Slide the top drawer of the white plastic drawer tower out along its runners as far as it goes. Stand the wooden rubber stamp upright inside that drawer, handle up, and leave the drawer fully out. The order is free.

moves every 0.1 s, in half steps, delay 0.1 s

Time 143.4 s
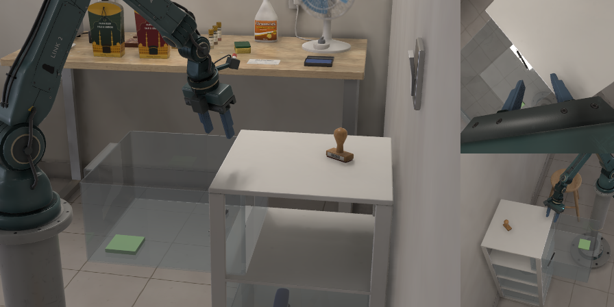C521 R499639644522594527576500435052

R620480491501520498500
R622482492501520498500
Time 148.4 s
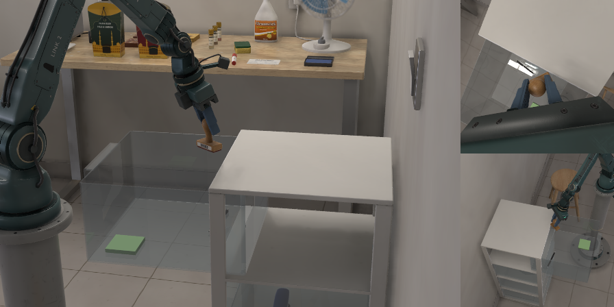C521 R486641652532593517548500412030

R423568501
R455596501
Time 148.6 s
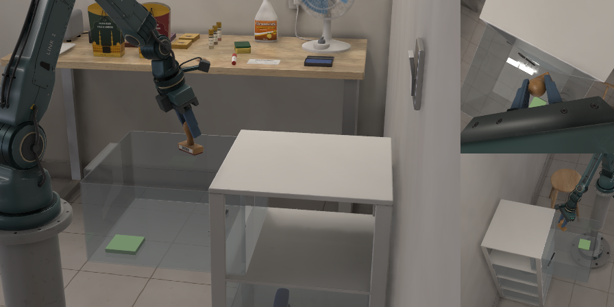C521 R476644652532593517548500412030

R481614500
R494624500
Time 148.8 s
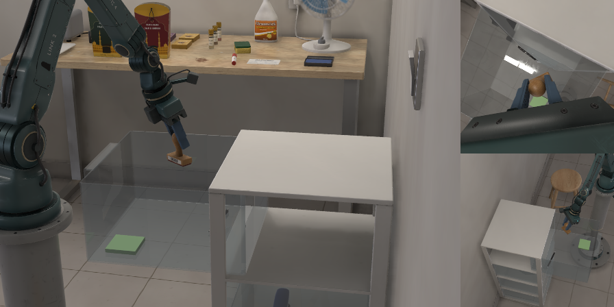C521 R470655653532593517548500412030

R500622500
R500624500
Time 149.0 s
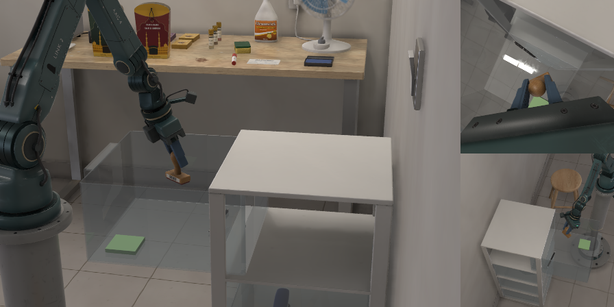C521 R470664653532593517548500412030

R500620500
R500620500
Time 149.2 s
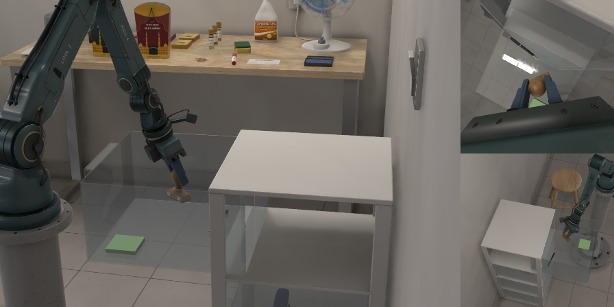C521 R470676653532593517548500412030

R500606500
R500584500
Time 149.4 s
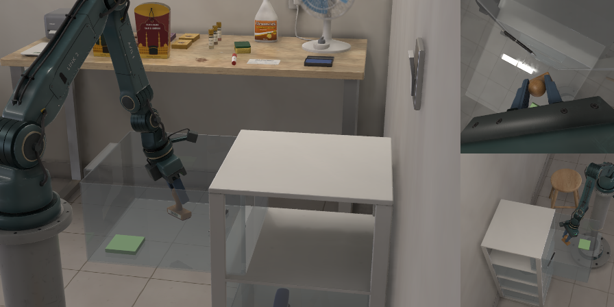C521 R470690653532593517548500412030

R500558500
R500540500
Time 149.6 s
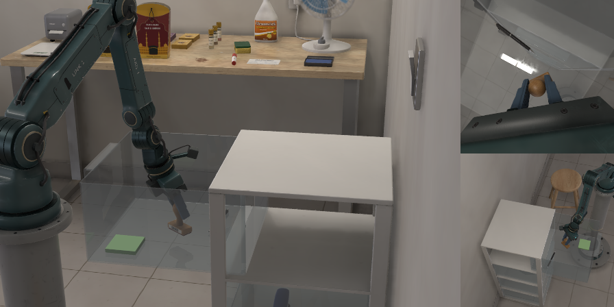C521 R470696653532593517548500412030

R500524500
hold
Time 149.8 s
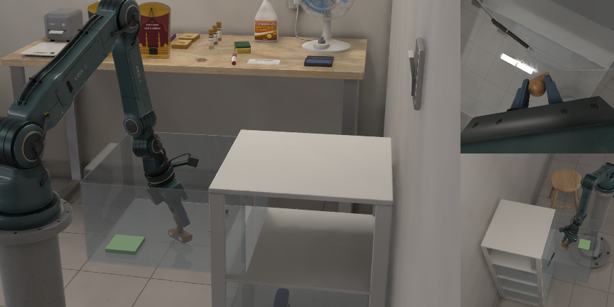C521 R470701653532593517548500412030

hold
R500504500500500500533
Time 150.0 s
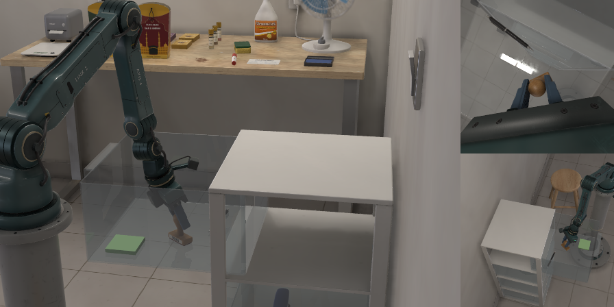C521 R470702653532593517548500412030

hold
hold
hold
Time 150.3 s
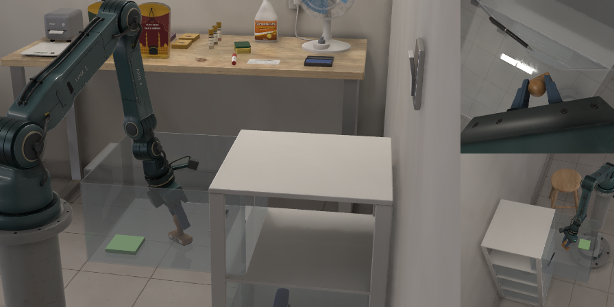C521 R470702653532593517548500412037

hold
R500498500
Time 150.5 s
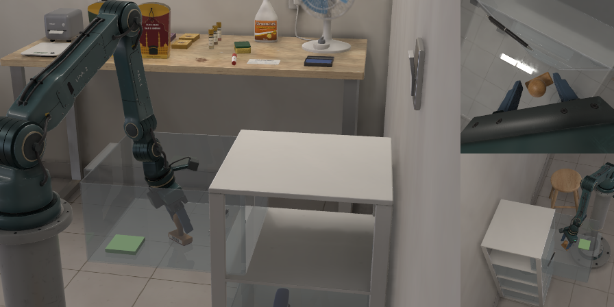C521 R470702653532593517548500412063

R500494500
R500474500
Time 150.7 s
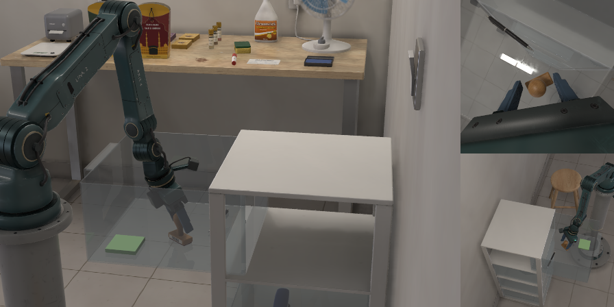C521 R470702653532593517548500412063

R500448500
R500418500
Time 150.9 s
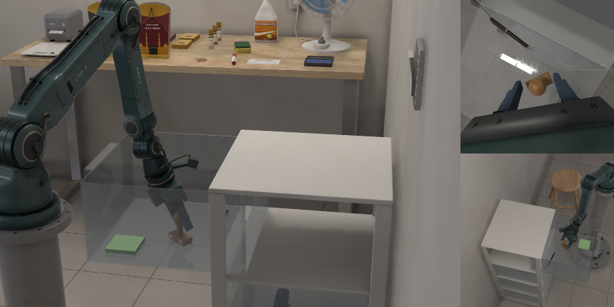C521 R470699653532593517548500412063

R498402499
R494390498
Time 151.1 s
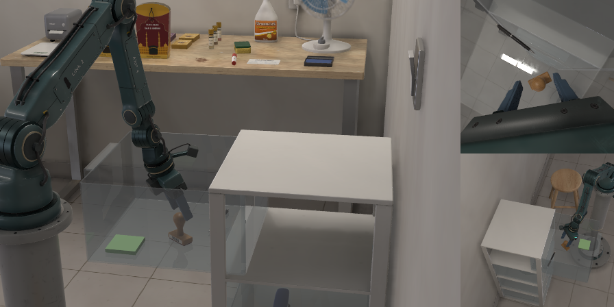C521 R470691653532593517548500412063

R487392493
R481392489
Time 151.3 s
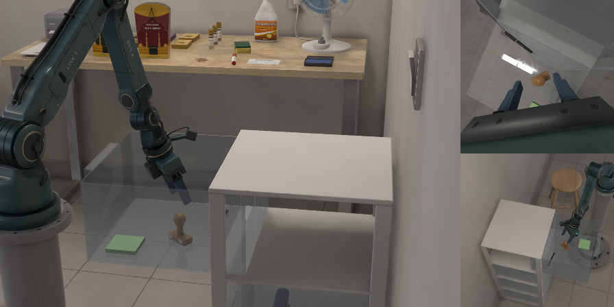C521 R469681652532593518548500412063

R476396485
R468398482
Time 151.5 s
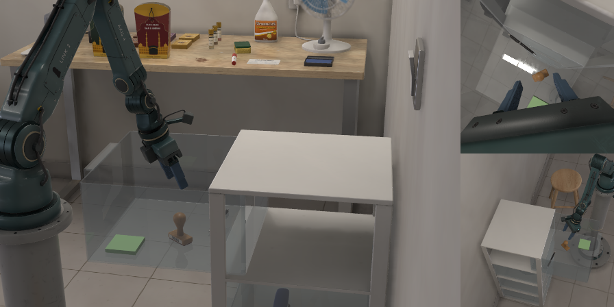C521 R467670651532593518548500412063

R462402480
R462416480
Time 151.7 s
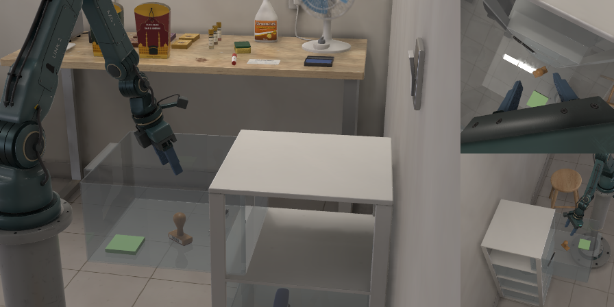C521 R464661649532593517548500412063

R470434483
R482462490
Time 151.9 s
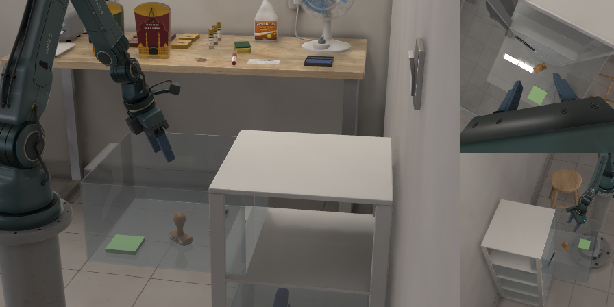C521 R460651647532593517548500412063

hold
hold
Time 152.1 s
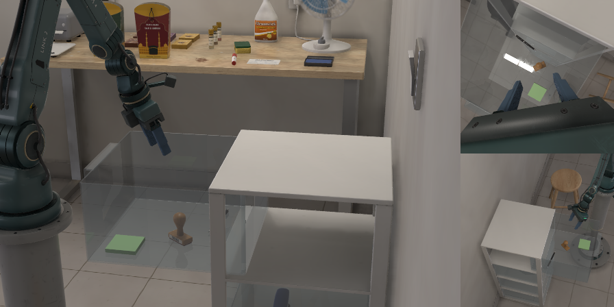C521 R459649647532593517548500412063

hold
hold
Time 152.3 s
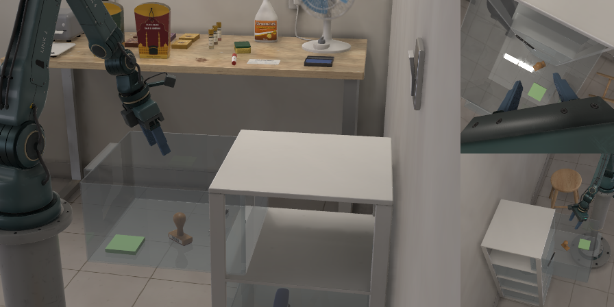C521 R459649647532593517548500412063

hold
R500500500
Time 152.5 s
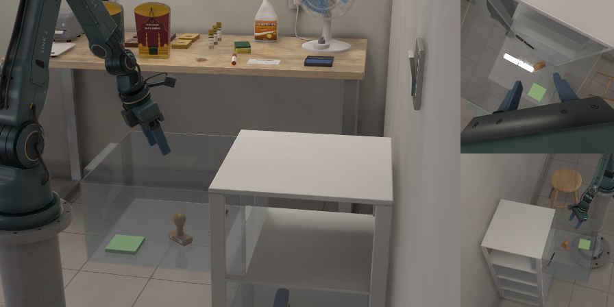C521 R459649647532593517548500412063

hold
hold
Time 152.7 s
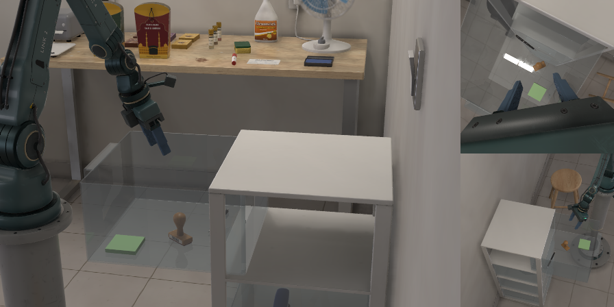C521 R459649647532593517548500412063

hold
hold
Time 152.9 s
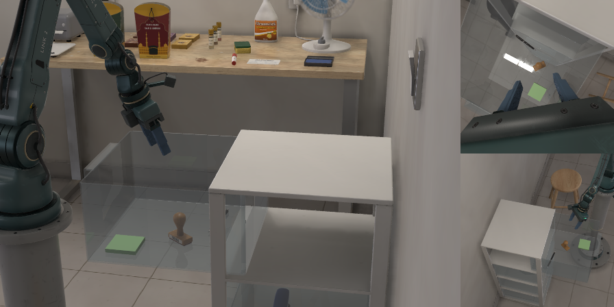C521 R459649647532593517548500412063

done
